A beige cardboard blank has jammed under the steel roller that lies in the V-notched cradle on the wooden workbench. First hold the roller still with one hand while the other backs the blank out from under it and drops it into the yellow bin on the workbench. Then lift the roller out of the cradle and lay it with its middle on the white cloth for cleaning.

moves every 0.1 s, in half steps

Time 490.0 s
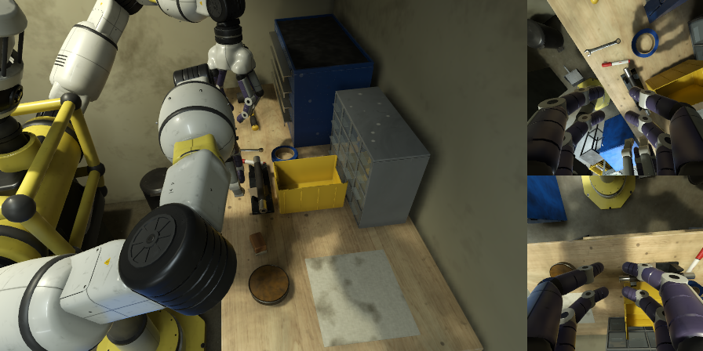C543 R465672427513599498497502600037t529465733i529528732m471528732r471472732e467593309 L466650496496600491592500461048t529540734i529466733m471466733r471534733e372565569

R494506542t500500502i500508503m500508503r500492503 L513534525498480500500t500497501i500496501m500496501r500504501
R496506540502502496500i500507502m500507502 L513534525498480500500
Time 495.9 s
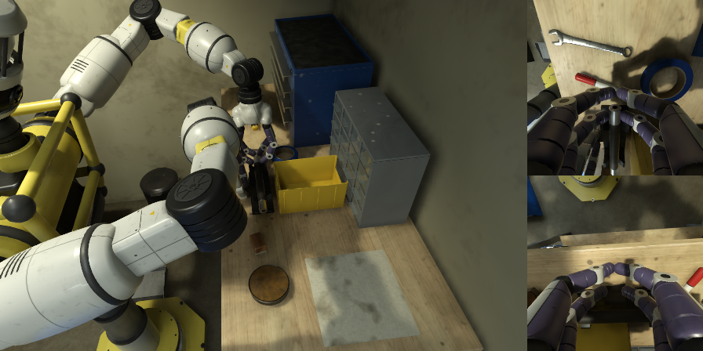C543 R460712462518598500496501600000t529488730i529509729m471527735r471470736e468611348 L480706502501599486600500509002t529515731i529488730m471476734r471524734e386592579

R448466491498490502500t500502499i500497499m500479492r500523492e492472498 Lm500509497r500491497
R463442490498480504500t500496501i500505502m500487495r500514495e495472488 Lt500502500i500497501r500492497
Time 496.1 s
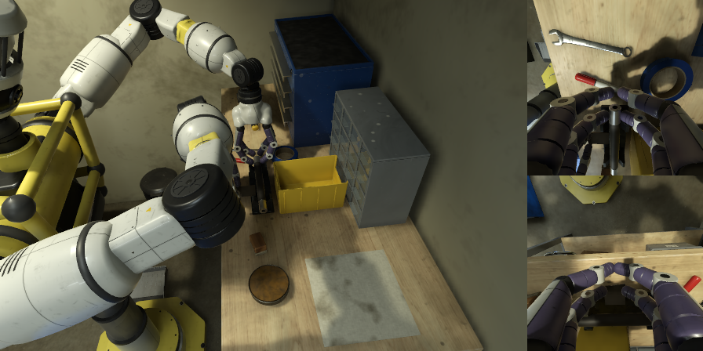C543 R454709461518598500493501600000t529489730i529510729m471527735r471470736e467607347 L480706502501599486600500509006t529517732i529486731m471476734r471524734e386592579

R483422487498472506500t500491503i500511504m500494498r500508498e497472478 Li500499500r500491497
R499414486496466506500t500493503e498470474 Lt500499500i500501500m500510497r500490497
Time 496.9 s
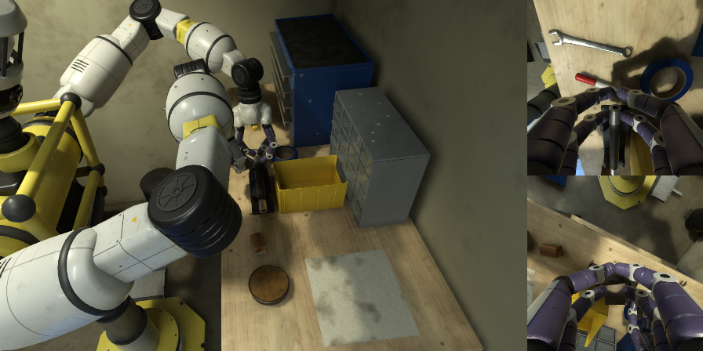C543 R459678455512599503445504583000t529489730i529509729m471527735r471470736e467599335 L480706502502599486600500509003t529516731i529487731m471476734r471524734e386592579

R571484484496464504500t500491503i500512504m500493498r500507497 Lt500501501i500499500
R579494485496466502500e509516480 Li500501500r500488496
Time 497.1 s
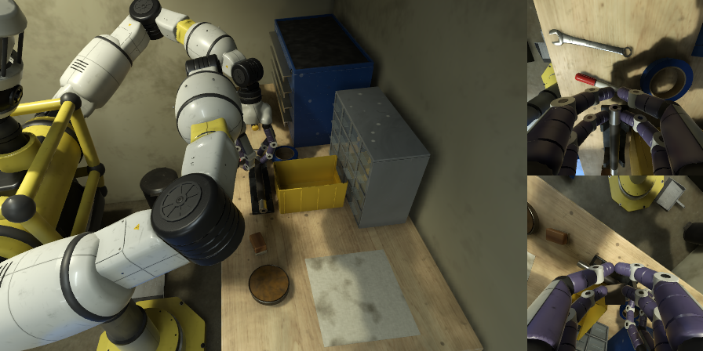C543 R466676453509600503433504574003t529485732i529514731m471527735r471470736e469602333 L480706502502599486600500509005t529517732i529486731m471476734r471524734e386592579

R585500485498466500500t500497500i500504501m500490496r500511496e507512484 Li500501500
R589500485498466500500t500508497i500490496m500480493r500520493 Lr500489496
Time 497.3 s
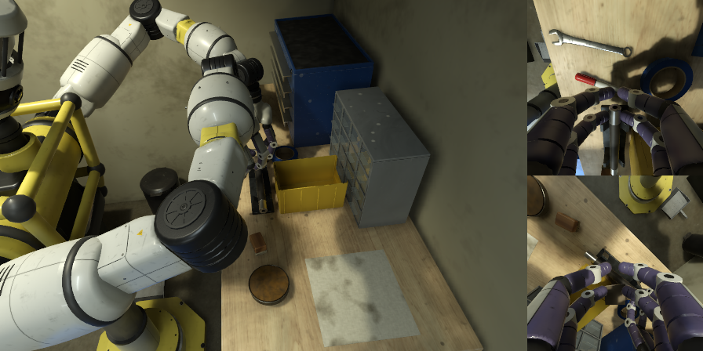C543 R476675452507600504423503564013t529481733i529520733m471527735r471470735e469604331 L480706502502599486600500509004t529517732i529487731m471476734r471524734e386592579

R587502485496468500500t500515494i500478491m500470488r500530489 Li500499500
R589502485496466500500t500515494i500478491m500467486r500533487 Lm500510497r500490497
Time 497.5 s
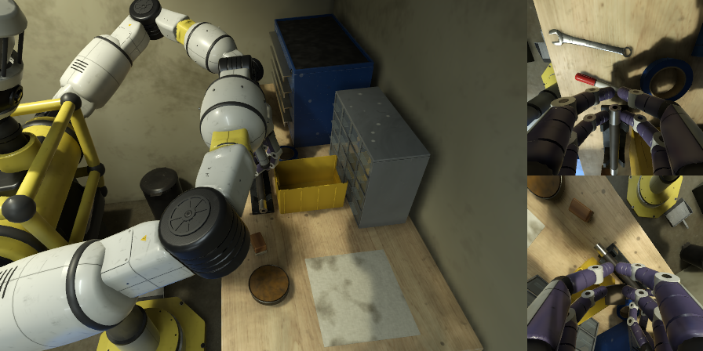C543 R485676450505600503416503554000t529488730i529510729m471527735r471470735e470607331 L480706502501599486600500509004t529517732i529487731m471476734r471524734e386592579

R589500485498466500500t500509496i500486494e504512500 Li500498500
R587502485498468500500t500504498i500494497m500475490r500526490 Lt500501500
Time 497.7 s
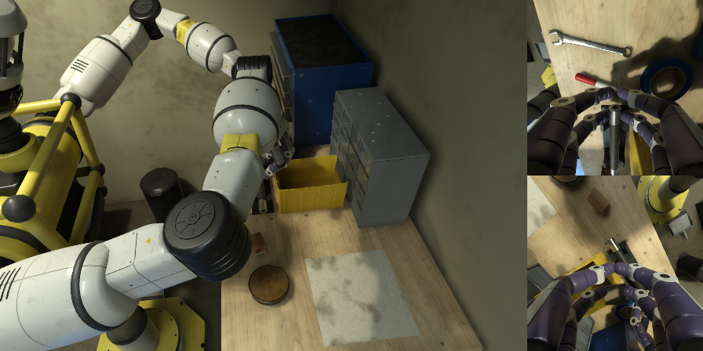C543 R494676448503600503409502542000t529489730i529509729m471527735r471470735e471609331 L480706502502599486600500509005t529517732i529486731m471476734r471524734e386592579

R589502485498466498500t500498501i500502501m500483494r500518494
R587502485498466498500t500492503i500511504m500491497r500509497
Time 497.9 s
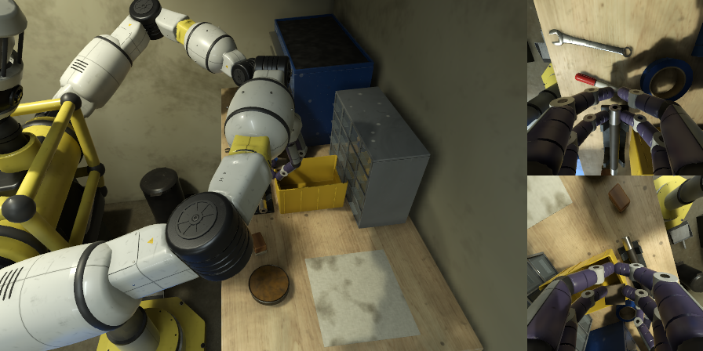C543 R504676447501600503404500529000t529488730i529510729m471527735r471470735e471611332 L480706502502599486600500509007t529517732i529485731m471476734r471524734e386592578

R585502485498468498500t500491503i500512504m500493498r500507498e499506518 Lt500499500i500501500m500512496r500489496
R581502487496468496500t500497501i500505501m500489496r500511496e496504526 Lt500498500i500503500m500513496r500487496
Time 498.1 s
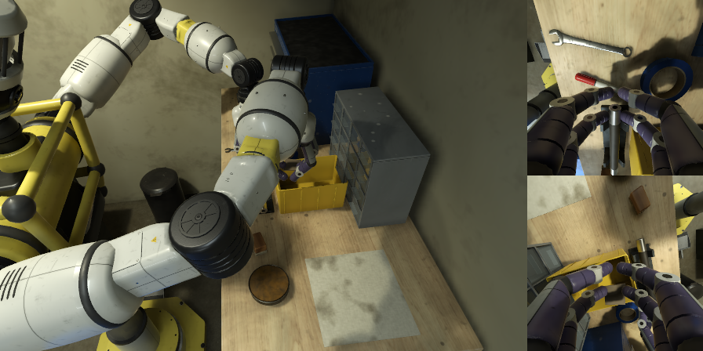C543 R513676445499600502401499516010t529482733i529518732m471527735r471470735e471613335 L480706502501599486600500509007t529517732i529485731m471476734r471524734e386592579

R575502488496470496500t500508497i500490496m500479492r500521493e494502526 Lt500498499i500503499m500513495
R563502490498478496500t500516493i500478490m500469487r500531487
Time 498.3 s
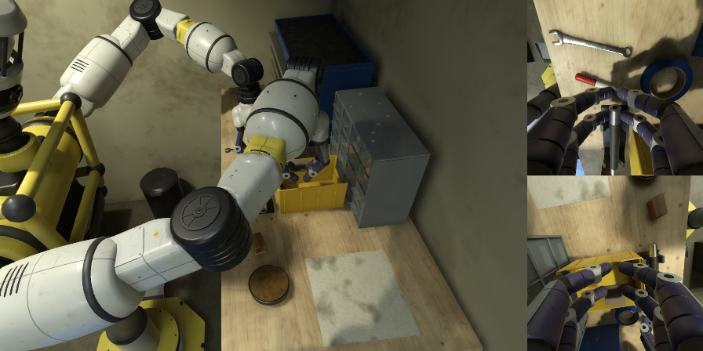C543 R522676443498600501400498503007t529484732i529516731m471527735r471470735e471614339 L480706502501599486600500509003t529516731i529487730m471476734r471524734e386592578

R549500493498484494500t500515494i500479491m500467486r500533487 Lt500501500i500499500m500511496r500489496
R534500494498488494500t500507497i500489495m500470488r500530488 Li500498501r500490497
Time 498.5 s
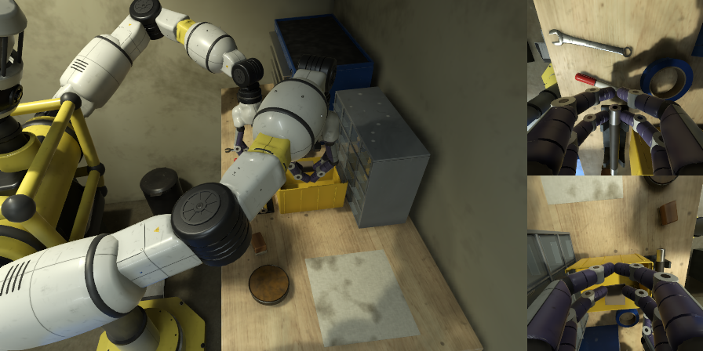C543 R527676442498600501400498496000t529489730i529509729m471527735r471470735e470614342 L480706502501599486600500509002t529516731i529488730m471476734r471524734e386592579

R516500499t500501500i500498500m500478492r500522493
R506500500500498496500t500495502i500506503m500487496r500514496 Lr500489496
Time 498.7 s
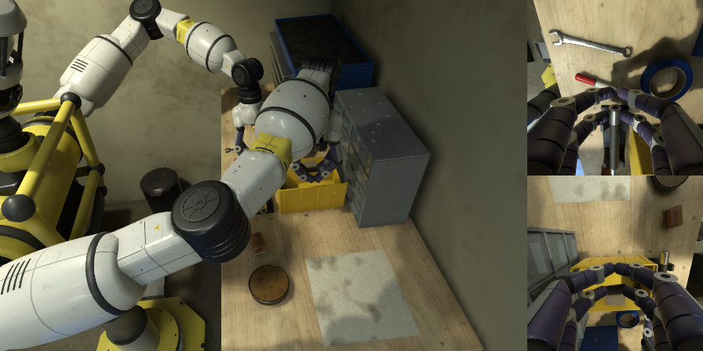C543 R529677442498600500400498494000t529489730i529510729m471527735r471470735e470614343 L480706502501599486600500509004t529516731i529487731m471476734r471524734e386592579

Rt500491503i500512504m500493498r500507498
hold
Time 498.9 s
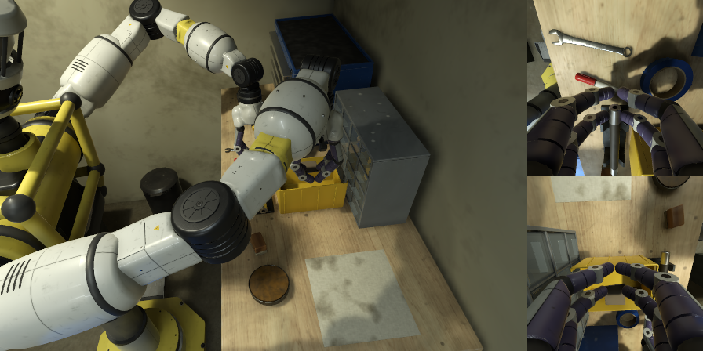C543 R529676442499600500400499493005t529484732i529515731m471527736r471470736e470614342 L480706502502599486600500509005t529516731i529486731m471476734r471524734e386592579

Rt500501499i500498499m500484494r500516494
R500500500t500512495i500483493m500475490r500526490
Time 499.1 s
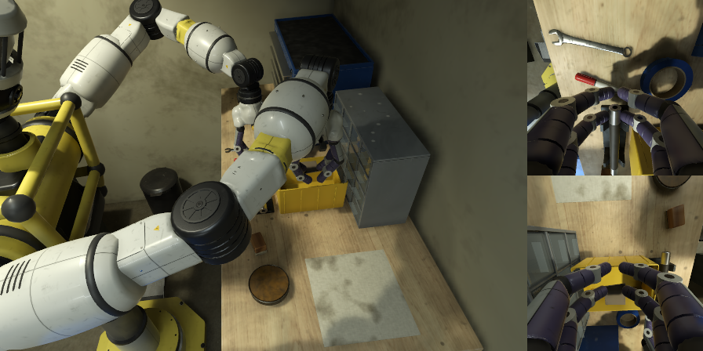C543 R529676442500600500400500493012t529481733i529519732m471527736r471470735e470614342 L480706502502599486600500509005t529516731i529486731m471476734r471524734e386592579

Rt500517493i500476490m500467486r500533487
hold
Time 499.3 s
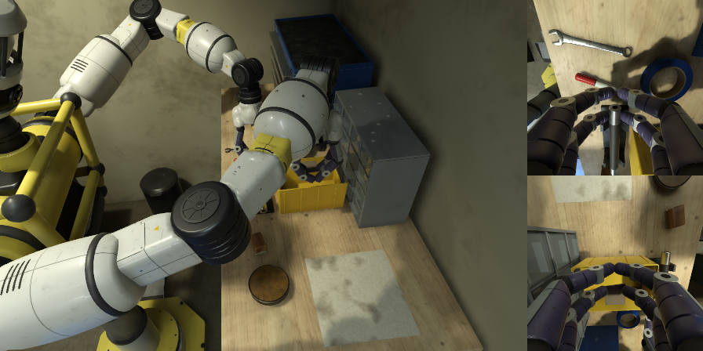C543 R530676442500600500400500493000t529489730i529509729m471527736r471470735e470614342 L480706502502599486600500509005t529516731i529486731m471476734r471524734e386592579

Rt500507498i500490496m500470488r500530489
Rt500501500i500498499m500478492r500522492
Rt500495502i500506503m500487496r500513496
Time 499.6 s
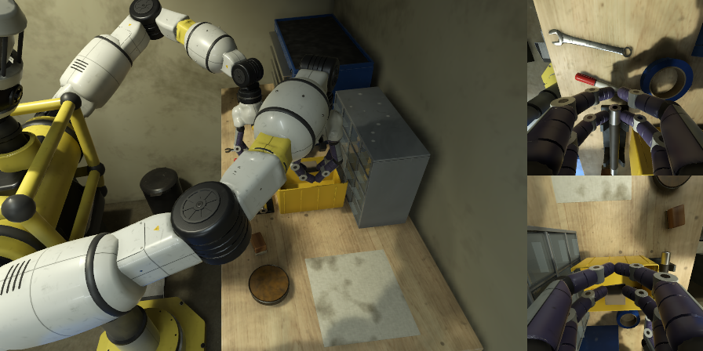C543 R529676442500600500400500493000t529488731i529510729m471527736r471470736e470614342 L480706502502599486600500509005t529516731i529486731m471476734r471524734e386592579

Rt500490503i500512505m500493498r500507498
Rt500492503i500511504
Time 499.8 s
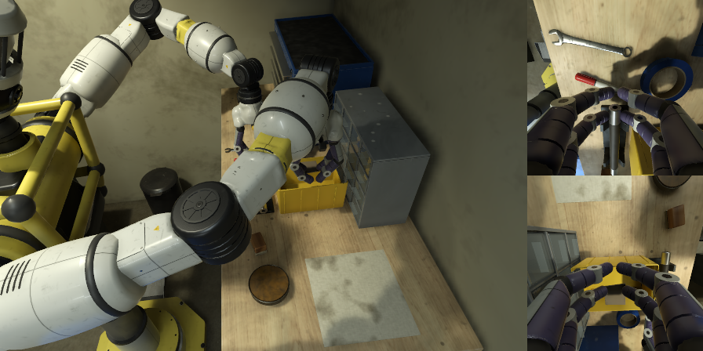C543 R529676442500600500400500493010t529482733i529518733m471527736r471470736e470614342 L480706502502599486600500509005t529516731i529486731m471476734r471524734e386592579

Rt500501500i500499499m500486495r500514495
R500508500t500502499i500497498m500489496r500512496
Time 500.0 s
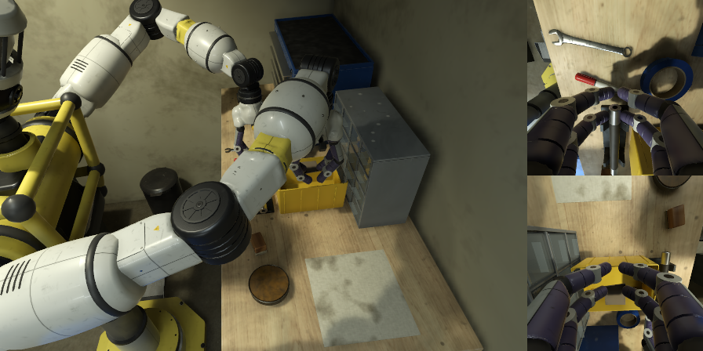C543 R529677442500600501400500493010t529482733i529518732m471527736r471470736e470614342 L480706502502599486600500509005t529516731i529486731m471476734r471524734e386592579

R500520500t500493500i500506500m500497497r500504497
R500518500t500483502i500517503m500505499r500497499
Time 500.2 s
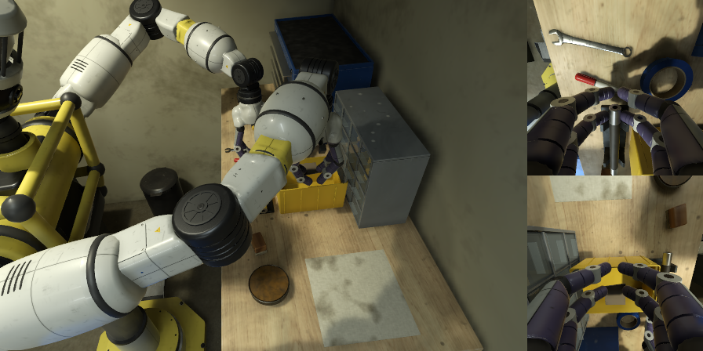C543 R529679442500600500400500493018t529477733i529521732m471528735r471470735e471615342 L480706502502599486600500509005t529516731i529486731m471476734r471524734e386592579

R500508500t500484502i500518503m500507499r500495499
Ri500511502m500508500r500494500
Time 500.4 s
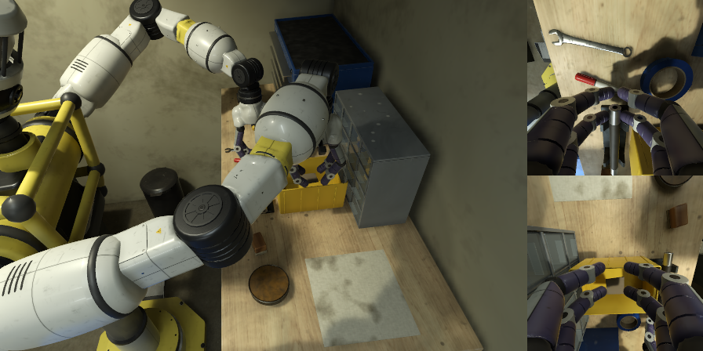C543 R529679442500600500400500493041t529466734i529533734m471533734r471467734e471616341 L480706502501599486600500509005t529516731i529486731m471476734r471524734e386592579

Rm500504500r500497500
Ri500501500
hold
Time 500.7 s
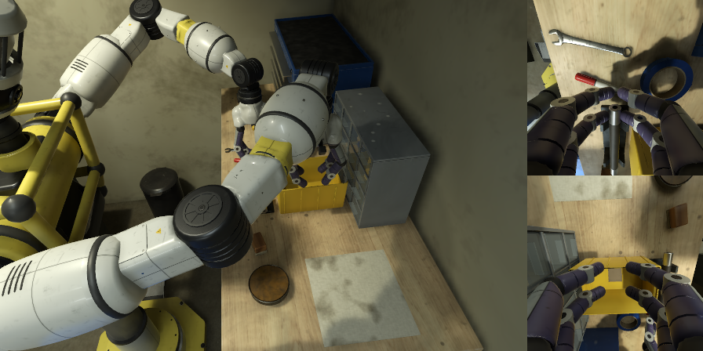C543 R529679442500600500400500493045t529465735i529535735m471535734r471465734e471616341 L480706502501599486600500509005t529516731i529486731m471476734r471524734e386592579

Rt500498500i500503500m500502500r500497500
R496488502t500496500i500504500m500504500r500496500 Lt500503501i500496501m500507497r500493497
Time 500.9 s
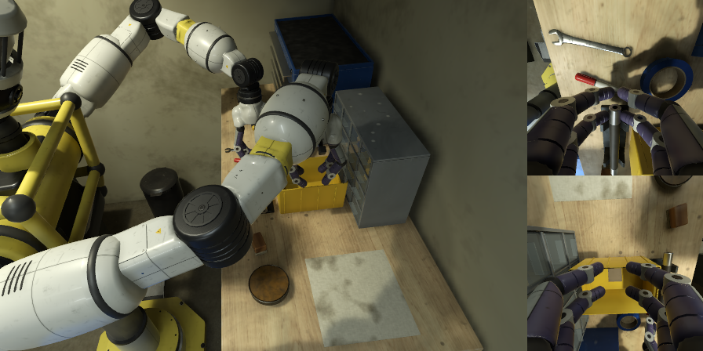C543 R529679442500600500400500493047t529463735i529536735m471536734r471464734e471616341 L480706502501599486600500509005t529517731i529486731m471476734r471524734e386592579

R488472505t500497500 Lt500512502i500486502m500497499r500503499
R465472512498500492500m500502500e497476488 Lt500520503i500478504m500488501r500512501
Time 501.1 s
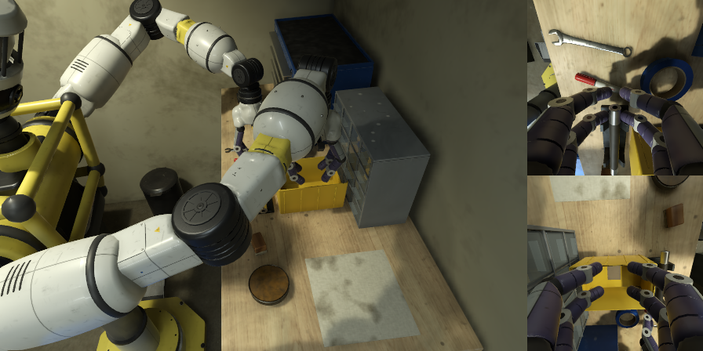C543 R528676443500600501400501494052t529461735i529538735m471539734r471461734e470615342 L480706502501599486600500509021t529525733i529478732m471474733r471526733e386592579

R439488520499498484500e500474464 Lt500518502i500480503m500486501r500514501
R416502525501498478500e503476454 Lr500512501
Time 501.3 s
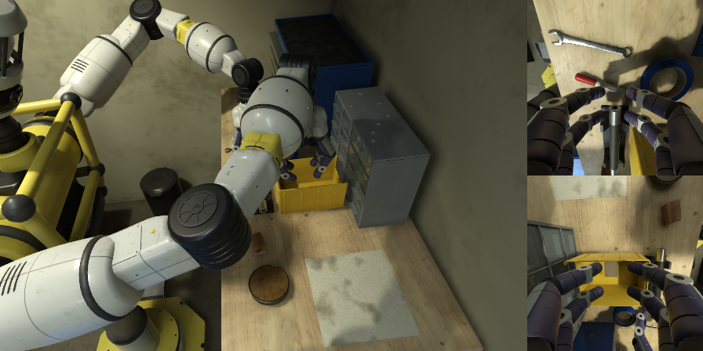C543 R520675446509600500401509493052t529461735i529539735m471539734r471461734e471612338 L480706502501599486600500509047t529537734i529465734m471464735r471536734e386592579

R408506527503498478500e502480464 Lr500506500
R402510528503498480500e499482480 Li500498500r500502500
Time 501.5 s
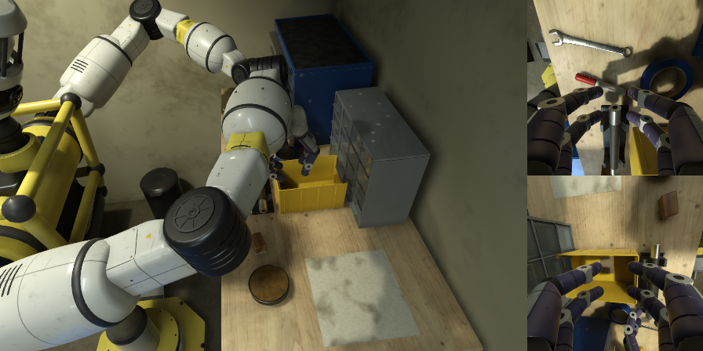C543 R510676449519598502402519493052t529461735i529539735m471539734r471461734e471609333 L480706502502599486600500509051t529539734i529462735m471461735r471539734e386592579

R400508532501498482500e494478496
R400510532501498482500e491478512 L500486502
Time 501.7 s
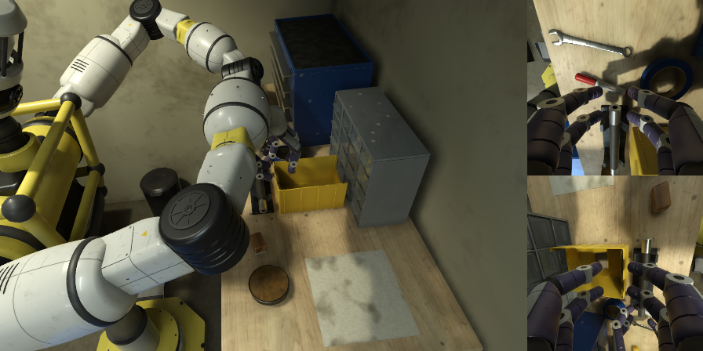C543 R499677452528596502404528493052t529461735i529539735m471539734r471461734e470606332 L480705502501599486600500509052t529539734i529462735m471461735r471539734e386592579

R402510532501498482500e489478519 L500466506
R402512530501498484500e486478531 L493448512
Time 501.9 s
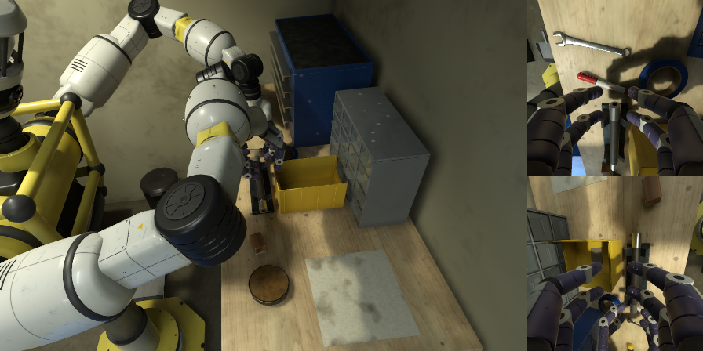C543 R489678456536593503407537492052t529461735i529539735m471539734r471461734e469603334 L480701502502599486600500509052t529539734i529461735m471461735r471539734e385591579

R402512532501498482500e482474541 L485436519
R416524533501498482500e481480549 L466436532
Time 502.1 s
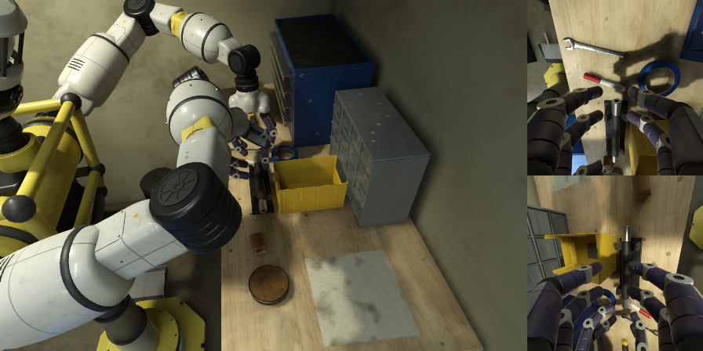C543 R478679459545589505411545492052t529461735i529539735m471539734r471461734e466600339 L478693505502599486600499509052t529539734i529461735m471461735r471539735e381588580

R436544530499498484500 L443444545
R475558521498498492500 L433454554
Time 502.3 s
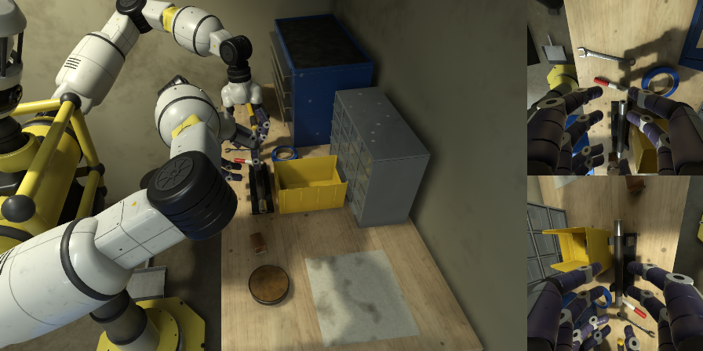C543 R473685463550586505414551492052t529461735i529539735m471539734r471461734e464598345 L471687510503599486600498510052t529539734i529461735m471461735r471539735e373587584

R509562513 L429456558e425528556
R528554504 L429456556
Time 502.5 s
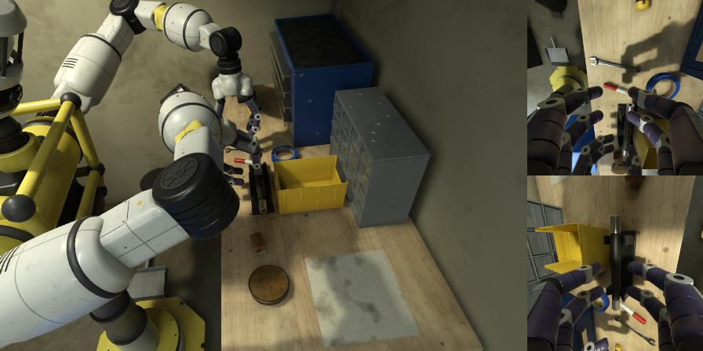C543 R475691463551586504414551492052t529461735i529539735m471539734r471461734e465602348 L463682517504599486599498510052t529539734i529461735m471461735r471539735e364590591

R524542501 L431460554
R514524499 L437464546
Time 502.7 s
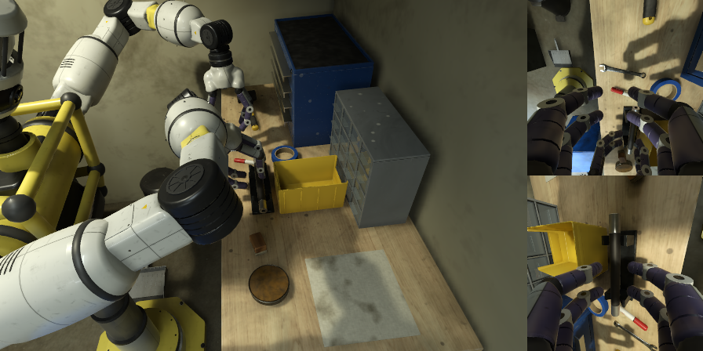C543 R477696463549587504414550491052t529461735i529539735m471539734r471461734e466605347 L456678522504599486600497510052t529539734i529461735m471461735r471539735e355593596

L448470539
R502500500 L462478530502500506500
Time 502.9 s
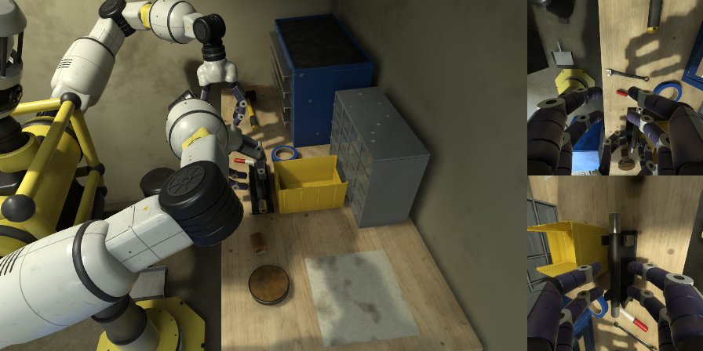C543 R477696464549587505414550491052t529461735i529539735m471539734r471461734e467606347 L451675526504599485599498510052t529539734i529461735m471461735r471539735e348595599

L473484522
L485492511
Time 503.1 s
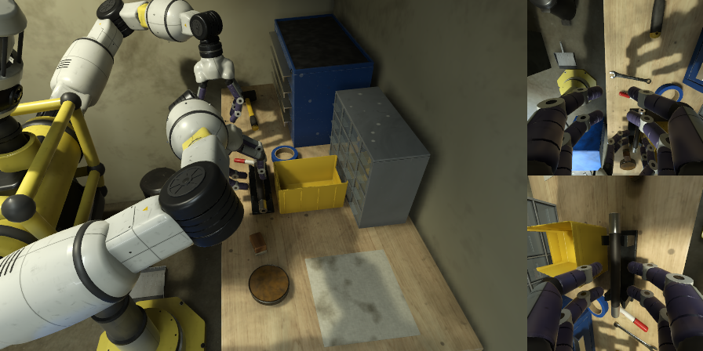C543 R478696463549587505414550491052t529461735i529539735m471539734r471461734e467606347 L448673528503599486599498510052t529539734i529461735m471461735r471539735e345596601

hold
L500502500
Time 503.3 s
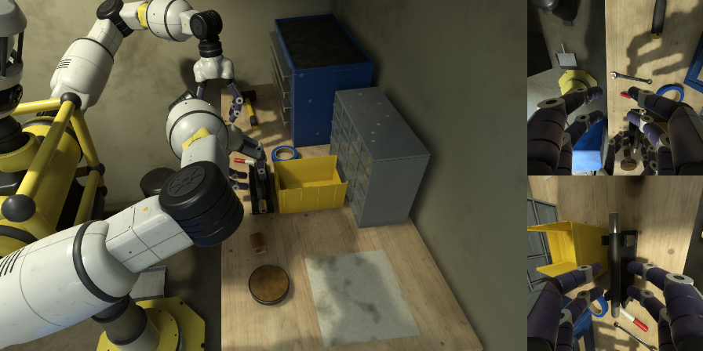C543 R478696464549587505414550491052t529461735i529539735m471539734r471461734e467606347 L448673529502599486600499510052t529539734i529461735m471461735r471539735e344596601

hold
Rt500502500i500497500m500498500r500502500
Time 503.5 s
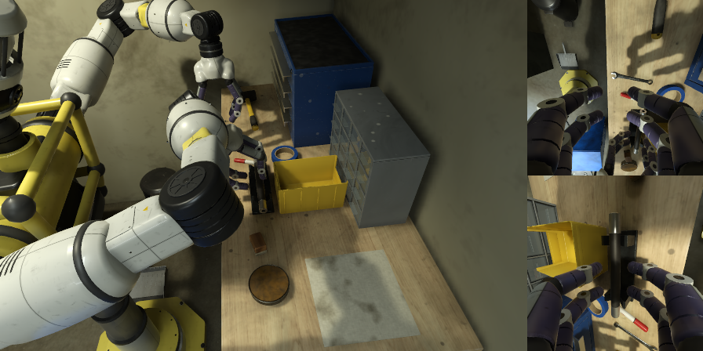C543 R478696464549587505414550491052t529461735i529539735m471539734r471461734e467606347 L448673529502599486600500510052t529539734i529461735m471461735r471539735e345596601

R506510500500500498500t500505500i500495500m500495500r500505500
R516526503500500496500i500495500
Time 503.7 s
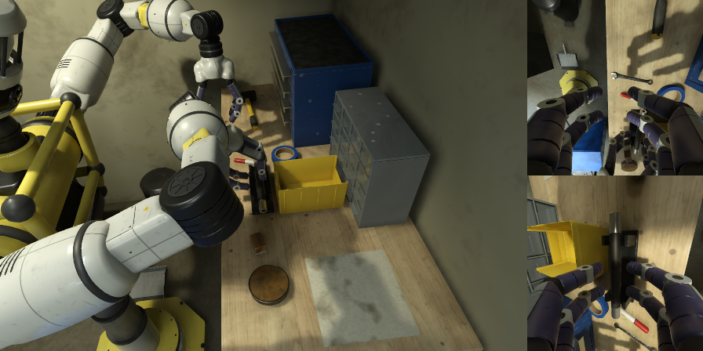C543 R479697464550586505414550491045t529465734i529536735m471536734r471464734e467606347 L448673529501599486600500510052t529539734i529461735m471461735r471539735e345595600

R520536503502500496500t500505500i500495500m500495500r500505500
R522538501502500496500t500505500i500495500m500495500r500505500
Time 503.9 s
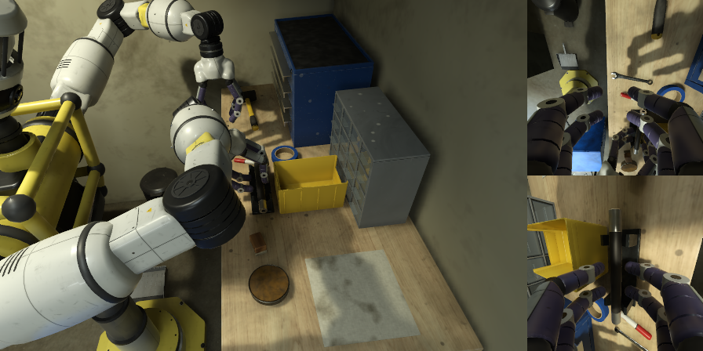C543 R481702464551586505415551492040t529468734i529533735m471533734r471467734e467608348 L448673529501599486600500510052t529539734i529461735m471461735r471539735e345595600

R518532501t500505500i500495500m500495500r500505500
R514526501500500496500t500505500i500495500m500495500r500505500
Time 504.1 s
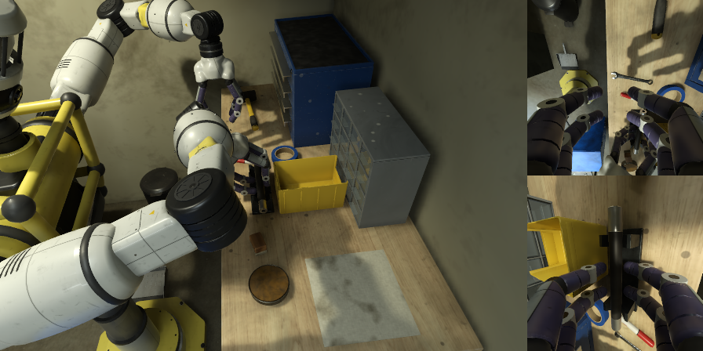C543 R483705464552585505415552492033t529471734i529530735m471530734r471470734e468611348 L448673529501599486600500510052t529539734i529461735m471461735r471539735e345595600

R510516501t500505500i500495500m500495500r500505500
Rt500505500i500495500m500495500r500505500
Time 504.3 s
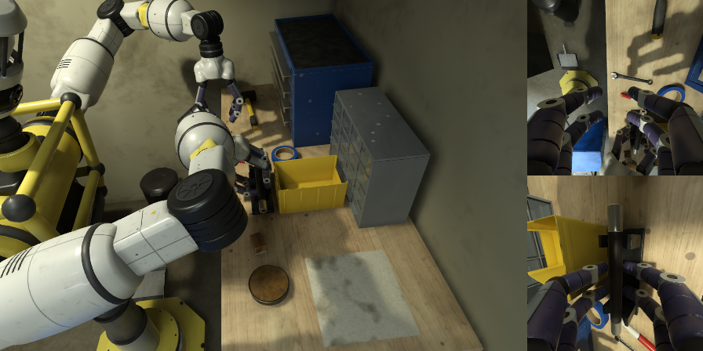C543 R484707464553585505416553492027t529474734i529527735m471527734r471473734e468612348 L448673529501599486600500510052t529539734i529461735m471461735r471539735e345595600

Rt500505500i500495500m500495500r500505500
Rt500505500i500500499m500501500r500505500
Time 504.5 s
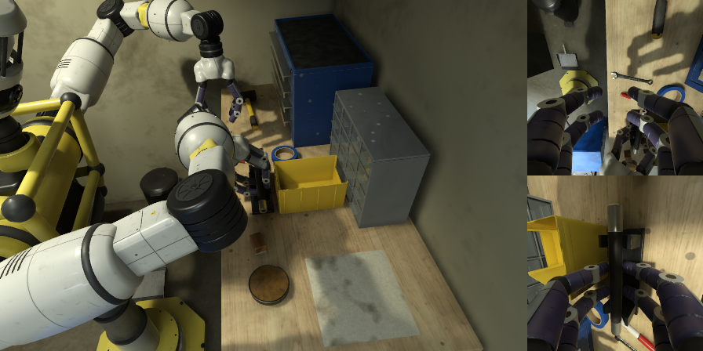C543 R484706464553585505416553492024t529477735i529526735m471526735r471476735e468612348 L448673529501599486600500510052t529539734i529461735m471461735r471539735e345595600

Rt500499500i500500499m500501500r500505500
Rt500502499i500495498m500496498r500502499
Rt500509496i500482494m500483494r500511495
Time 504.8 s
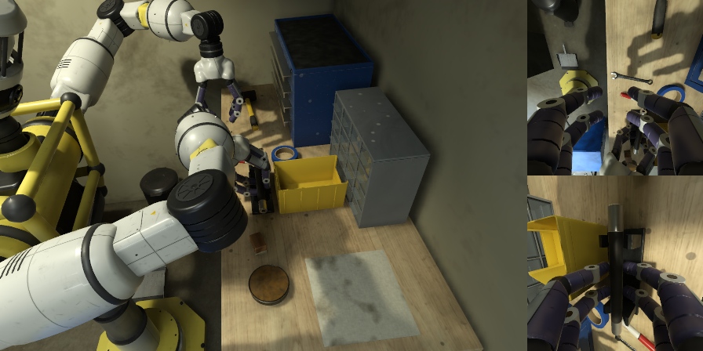C543 R484706464553585505416553492024t529477734i529527735m471526734r471477734e468612348 L448673529501599486600500510052t529539734i529461735m471461735r471539735e345595600

Rt500517493i500473490m500474490r500522490
Rt500520491i500469487m500470487r500528487
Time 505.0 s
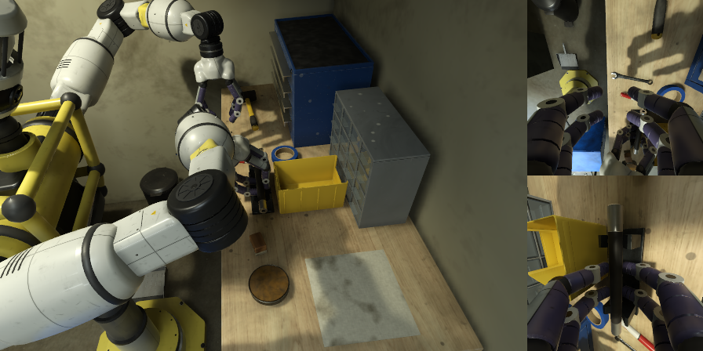C543 R484707464553585505416553492020t529479734i529524734m471524734r471478734e468612348 L448673529501599486600500510052t529539734i529461735m471461735r471539735e345595600

Rt500520492m500471488r500528488
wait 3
R498494502
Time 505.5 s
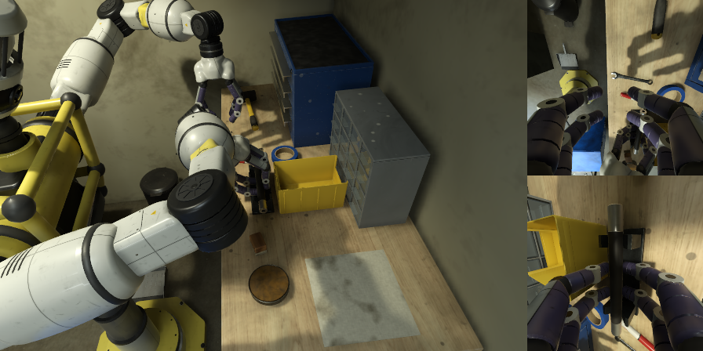C543 R484707464553585505416553492020t529479734i529525734m471524734r471479733e468612348 L448673529501599486600500510052t529539734i529461735m471461735r471539735e345595600

hold
hold
R496486500
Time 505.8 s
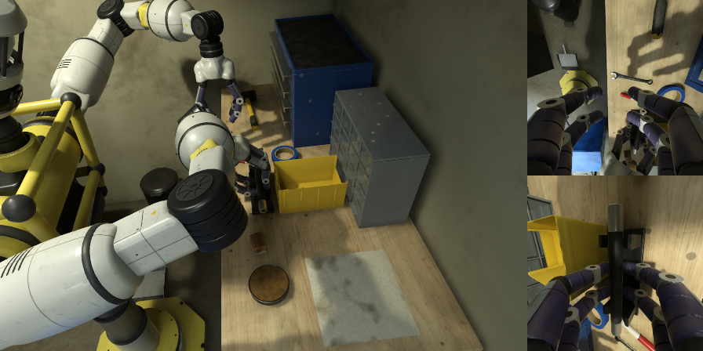C543 R484707464553585505416553492020t529479734i529525734m471524734r471479733e468612348 L448673529501599486600500510052t529539734i529461735m471461735r471539735e345595600

R494478500
R492470500e494478496
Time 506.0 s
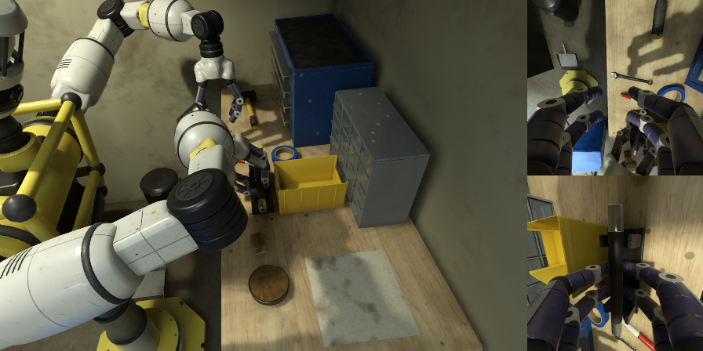C543 R483705464553585505416553492020t529480733i529525734m471525734r471479733e468611348 L448673529501599486600500510052t529539734i529461735m471461735r471539735e345595600

R490462499
R486444495500500502500
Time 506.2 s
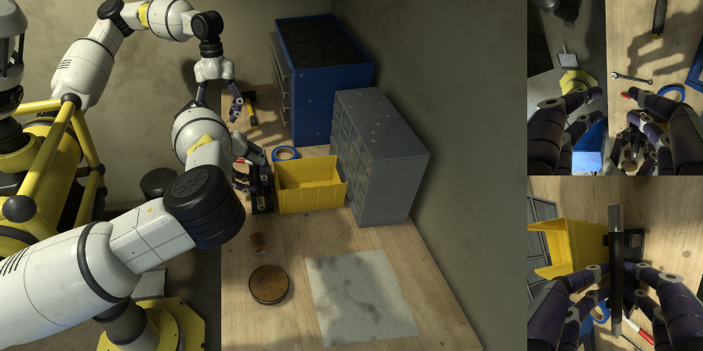C543 R482701464553585505416553492020t529480733i529525734m471525734r471480733e467609348 L448673529501599486600500510052t529539734i529461735m471461735r471539735e345596600

R490430491500500506500
R505416480499500514500
